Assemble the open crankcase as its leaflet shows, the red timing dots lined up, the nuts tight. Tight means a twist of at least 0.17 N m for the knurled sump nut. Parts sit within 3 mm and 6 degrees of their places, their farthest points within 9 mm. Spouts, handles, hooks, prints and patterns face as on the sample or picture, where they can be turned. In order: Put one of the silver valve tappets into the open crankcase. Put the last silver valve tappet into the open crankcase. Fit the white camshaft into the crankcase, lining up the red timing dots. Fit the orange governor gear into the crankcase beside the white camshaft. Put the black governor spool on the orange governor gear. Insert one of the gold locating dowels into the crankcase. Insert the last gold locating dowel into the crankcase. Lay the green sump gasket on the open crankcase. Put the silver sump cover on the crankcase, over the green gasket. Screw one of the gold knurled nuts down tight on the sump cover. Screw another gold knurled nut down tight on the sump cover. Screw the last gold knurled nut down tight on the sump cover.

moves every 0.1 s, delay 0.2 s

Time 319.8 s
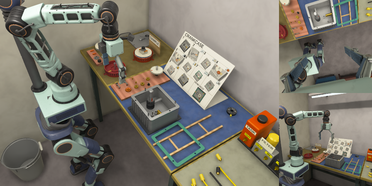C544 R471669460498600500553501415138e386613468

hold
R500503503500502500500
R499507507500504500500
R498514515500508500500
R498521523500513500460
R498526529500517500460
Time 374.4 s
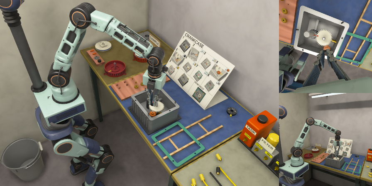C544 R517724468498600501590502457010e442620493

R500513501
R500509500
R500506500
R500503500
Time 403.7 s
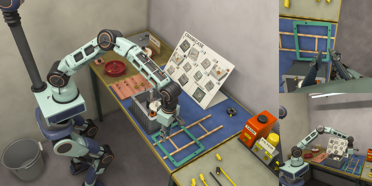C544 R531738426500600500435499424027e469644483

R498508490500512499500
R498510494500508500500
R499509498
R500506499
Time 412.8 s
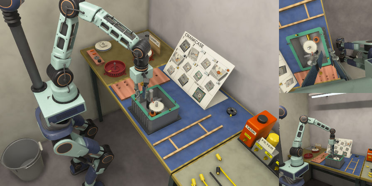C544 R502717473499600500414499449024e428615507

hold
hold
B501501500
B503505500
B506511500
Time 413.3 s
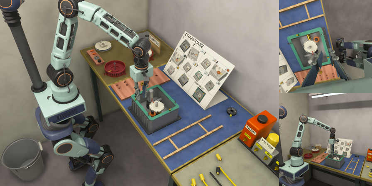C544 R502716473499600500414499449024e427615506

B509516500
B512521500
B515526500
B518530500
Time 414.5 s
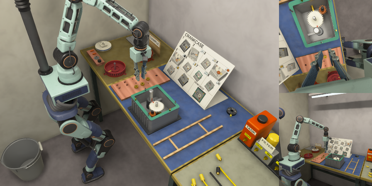C544 R501716513499600500414499449024e426615544

B515525500
B512521500
B509516500
B506511500
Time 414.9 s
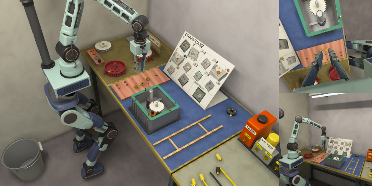C544 R501716527499600500414499449024e426615559

hold
hold
hold
hold
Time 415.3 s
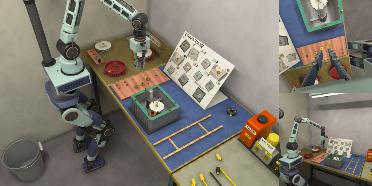C544 R500716532499600500414499449024e426615564

hold
R499500506500500500540
R498501514500500500540
R497502526500500500540
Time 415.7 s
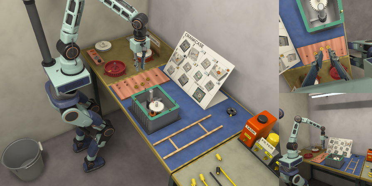C544 R500716531499600500414499449024e426615564

R496502537500500500540
R495502547500500500540
R494503553500500500540
R493504555501500500533
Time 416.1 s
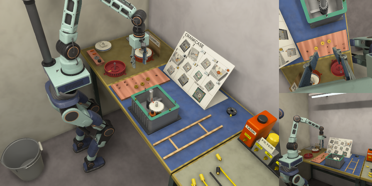C544 R499717544499600499414499449067e422613565

R493503555
R493503555
R494503555
R494504555
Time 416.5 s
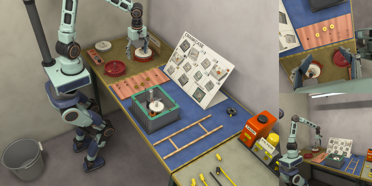C544 R496718568499600499414499449108e417613568

R493504556
R493503555501500499500
R493503555
R494503556e499508526
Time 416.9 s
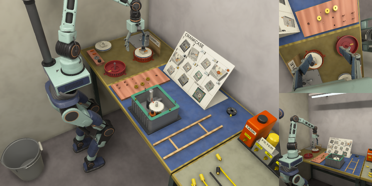C544 R493720591499600499414499449108e415614574

R494503555
R493503556501500500500
R494503554
R497505554
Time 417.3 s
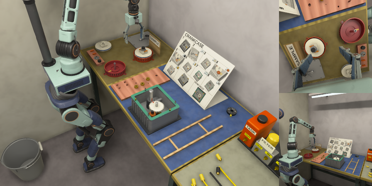C544 R490721615499600499414499449108e415617585

R501508553
R507512550
R513514549
R518517548
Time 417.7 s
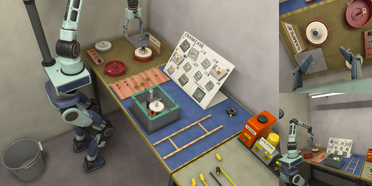C544 R489724639499600499414499449108e417624597

R521519547
R522521546
R522521544
R520520538
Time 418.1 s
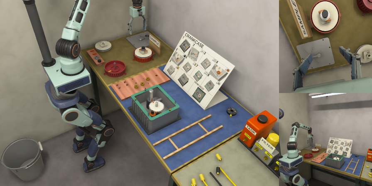C544 R497731659499600499414498449107e426638611

R518520533
R516521524
R514521516
R511518511
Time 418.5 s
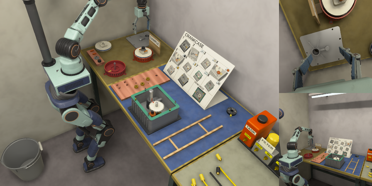C544 R505740675499600499414498449108e437656620

R509515507501500499500
R506511505
R504507503
R503503501
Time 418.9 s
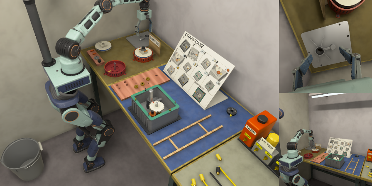C544 R509748679499600499414499449108e444668622

hold
hold
hold
hold
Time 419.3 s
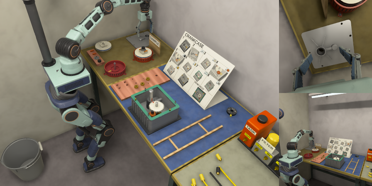C544 R510749680500600500414500449108e445670622

R499503498
R498507496500500501500
R498511496
R499514496500501501500
R498515497
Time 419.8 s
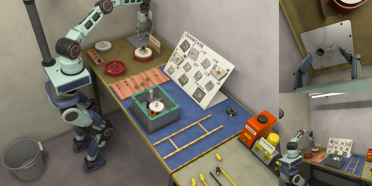C544 R510750679499600500414499449108e445669622

R499513499
R500509500
R500506500
hold
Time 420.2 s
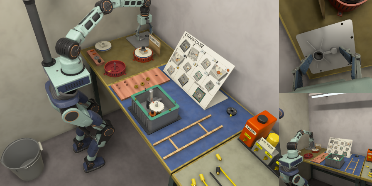C544 R509756678498600500413498450108e444670622

R500501500
hold
R500500500500500500472
hold
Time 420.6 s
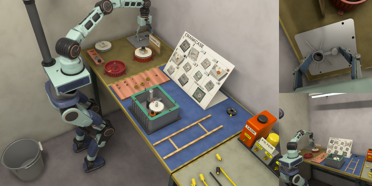C544 R509758678498600500413498450108e444671623

R500500500
hold
hold
hold
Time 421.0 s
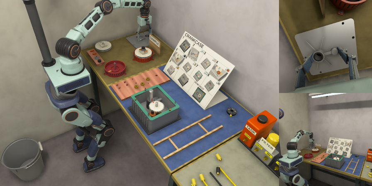C544 R509758678498600500413498450093e444671623

hold
hold
hold
hold
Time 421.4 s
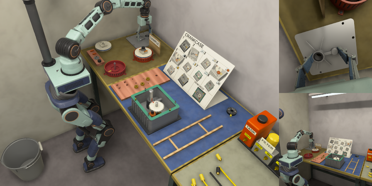C544 R509758678498600500413499450093e444671622

R500499500
R500496500
R499490499
R496482499
R492474498
R488467496e485477498
R485462494e481473497
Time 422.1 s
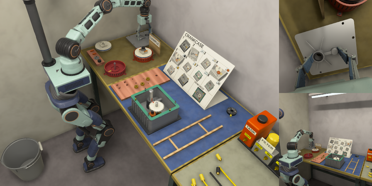C544 R509754678498600500413498450093e443668622

R481460491
R478461488
R476462484500499500500
R473465478
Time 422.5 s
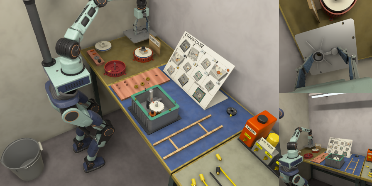C544 R502740675499600500413499450093e435656621

R471468474499498501500
R472471471499497501500
R475474468499496501500
R481479462500495501500
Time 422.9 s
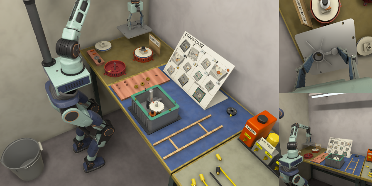C544 R491725666499600501414500448093e423639613

R487485457500492501500
R492490452499490501500
R496493450499489501500
R498494449499489500500
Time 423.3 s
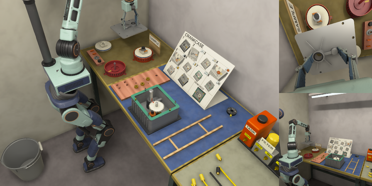C544 R482717651499600501419500441093e414625599

R498495448499489500500
R497495448499488500500
R497495448499488501500
R498494448499489501500
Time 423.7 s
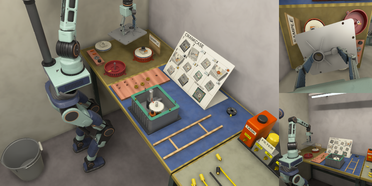C544 R481715629499600501431500428093e411616584

R501495449500489500500
R505496449500488500500
R508497449499488501500
R513498450499489501500
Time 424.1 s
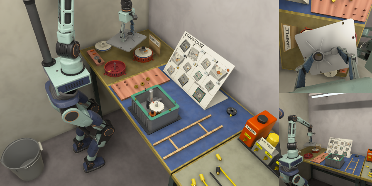C544 R480713606499600501445501417093e408611567

R515499451499489500500
R516499450499488500500
R516499450499488500500
R517499450499489499500
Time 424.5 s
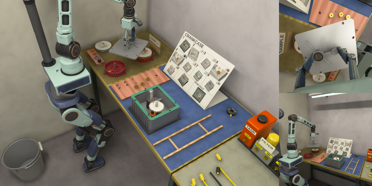C544 R485713585498600502461501408093e408610560

R516499450499489499500
R515498450499488500500e513503508
R516499450499488500500
R517499451499488499500
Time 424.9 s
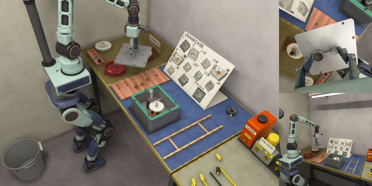C544 R492713563499600502478502403093e411610559

R516499450498488500500
R515498451498488500500
R516499451499489500500
R516499450499489499500
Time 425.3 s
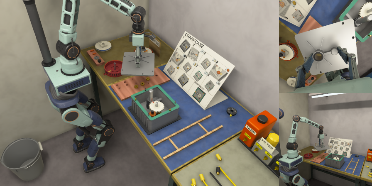C544 R499713542498600502496502400093e421613563

R516499450499488499500
R515498451499488500500
R516499451499488500500e532515487
R517499452499488499500e531517484
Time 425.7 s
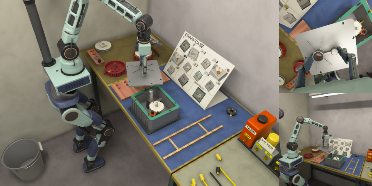C544 R506713520499600502514502401093e434617560

R517500454499489499500
R517500455499489499500
R519501457499488500500
R519502461499489500500
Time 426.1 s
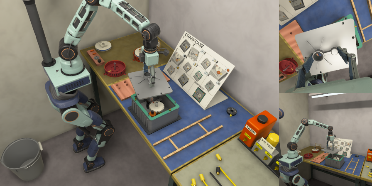C544 R513713500499600502531502405093e448625553

R518504465499490499500
R514504472499493499500
R511503479499496499500
R507502488499498499500
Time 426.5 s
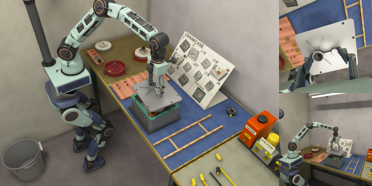C544 R522715482498600502547503412093e458634540

R504501494
hold
R500499499
hold
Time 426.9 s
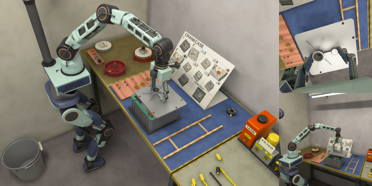C544 R525717476499600502551502414093e462639535

hold
hold
R497499507
R493499514
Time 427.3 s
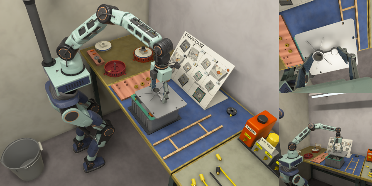C544 R525717476499600501550502414093e462639535

R489499520
R487501523500499500500e489485520
R490503520
R493503514
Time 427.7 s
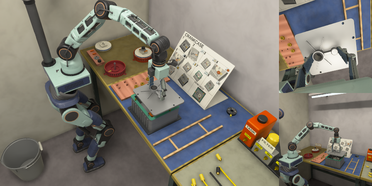C544 R522717482499600501550501414093e459635539

R496504506500500500500
R499505502
R500507500
R500509500
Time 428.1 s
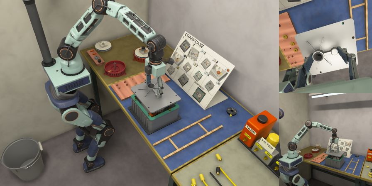C544 R519720487499600501551501414093e456631544

R500509500
R500509500499500500500
R500509500
R500510501499500499500
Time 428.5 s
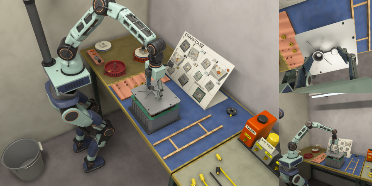C544 R519724487499600501551502414093e457632544

R500513501
R499513501
R500512500
R500512500
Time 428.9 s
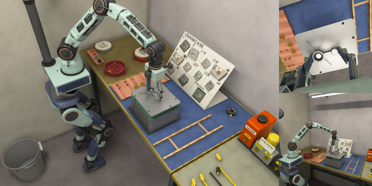C544 R519727487500600501551501414093e458632544

R500510501
R499509501
hold
hold
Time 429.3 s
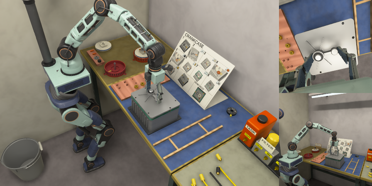C544 R519730487500600501551501414093e458633544

hold
R500505501
R500507501
R500509501
R500510501
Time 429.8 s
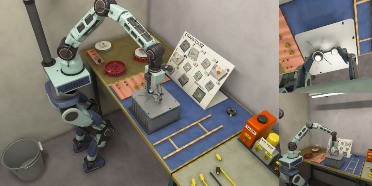C544 R519731487500600501551501414093e459633544

R500510501
R499509500
R499508500499500500500
hold
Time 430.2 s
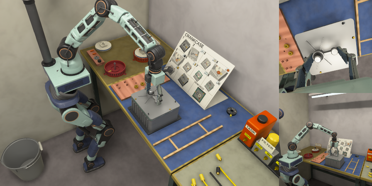C544 R519733487500600502551502414093e459634543

hold
R499506501
R499503501
R499501500
R499500500499500500511
hold
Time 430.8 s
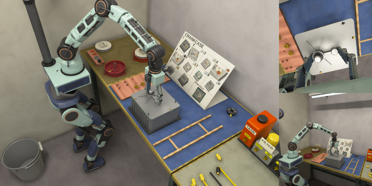C544 R519733487500600502551502414093e459634543

hold
hold
hold
hold
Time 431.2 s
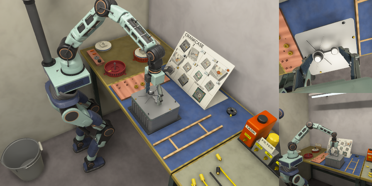C544 R519732487500600501551501414104e459634544

R500496500
R500490500
R500482500
R500477502500501500500
R497474508500504500500
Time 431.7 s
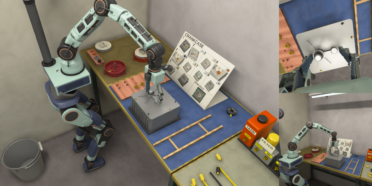C544 R519730487500600501551501414104e458633544

R492475516500507500460e487489514
R485483528500509500460e481484521
R480493539500510500460
R477503543500511500460
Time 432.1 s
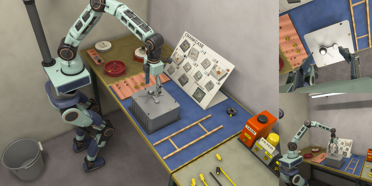C544 R517719492500600500545500410100e454629547

R477511545501511500460
R478519543501511501467
R479526541500511501500
R481533537500510500500
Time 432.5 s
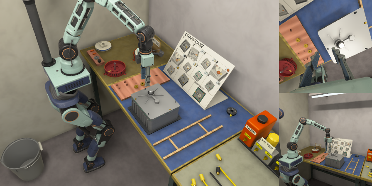C544 R507721511501600501530500404046e441621557

R482536534500510500500
R484537532500510500500e499502516
R486535529500509500500e503504516
R489529521501507500500
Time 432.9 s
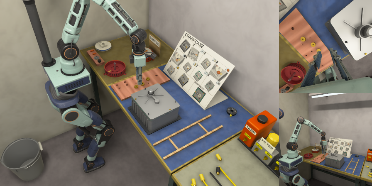C544 R498736527500600500514500401035e435618563

R493522512501505500500
R497514505
R499508502
hold
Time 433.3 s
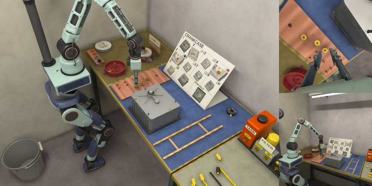C544 R494747534500600500505500400035e437620568

hold
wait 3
R501503500
R501506500
R501509500
